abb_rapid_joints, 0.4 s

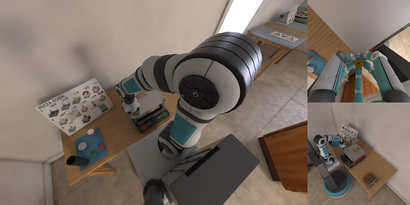R joints -16 -6 142 0 45 -163, 359 88 221, 0 0 -100, -100 2 0, 21, tips 0 -19 146, 18 -6 145, 11 15 145, -11 15 145, -18 -6 145. Torso joints 710. Base. Camera 1 149 845, 48 -30 -83, -53 -85 0
MoveAbsJ [-16.1,-6.3,141.7,0.2,44.9,-163.2], vmax, fine, tool0;
g_MoveTo 21.2;
Set_thumb [0.0,-18.6,145.6];
Set_index [17.9,-6.3,145.2];
Set_middle [10.7,14.6,145.3];
Set_ring [-11.4,15.4,145.3];
Set_little [-17.7,-5.8,144.9];
Set_torso [710.2];
Set_base [0.0,0.0,0.0];

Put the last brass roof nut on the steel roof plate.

MoveAbsJ [-16.3,-4.8,142.8,0.0,41.5,-162.8], vmax, fine, tool0;
g_MoveTo 6.4;
Set_thumb [0.0,-7.4,139.6];
Set_index [3.7,-0.1,137.1];
Set_middle [0.8,1.2,136.5];
Set_ring [-0.6,3.2,136.3];
Set_little [-2.9,-2.4,136.9];
